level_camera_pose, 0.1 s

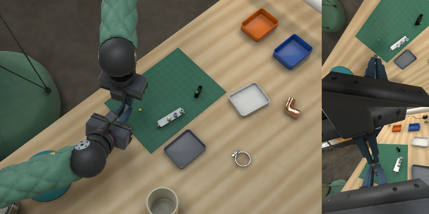R -139 1077 540, 34 45 82, 92 -1 -38, 11. L -130 1054 559, 0 100 0, 94 0 -35, 6. Camera 1201, -4 89 45, 100 4 0
R465769385534545582592499462011 L467764390500600500594500465006

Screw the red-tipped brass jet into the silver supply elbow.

R465769385534545582592500462000 L467764390500600501565500424000
